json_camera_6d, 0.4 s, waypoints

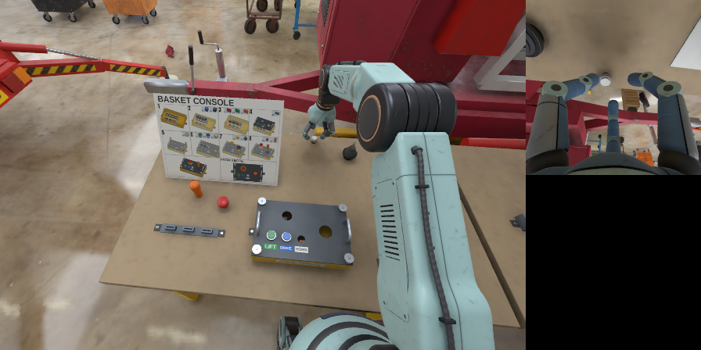R 199 -162 856, -1 44 90, -88 -42 20, 47, tips 0 -31 147, 28 16 147, -27 16 147. Base. Camera 701, 0 -57 -82
{"arm": {"position": [0.199, -0.162, 0.856], "rotation": [-0.467, 0.789, -0.399, -0.884, -0.423, 0.197], "gripper": 0.047, "thumb": [0.000, -0.031, 0.147], "index": [0.028, 0.016, 0.147], "middle": [-0.027, 0.016, 0.147]}, "base": [0.000, 0.000, 0.000]}

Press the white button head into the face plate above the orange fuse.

{"arm": {"position": [0.215, -0.181, 0.899], "rotation": [-0.468, 0.797, -0.381, -0.884, -0.429, 0.188], "gripper": 0.048, "thumb": [0.000, -0.032, 0.147], "index": [0.028, 0.016, 0.147], "middle": [-0.028, 0.016, 0.147]}, "base": [0.000, 0.000, 0.000]}
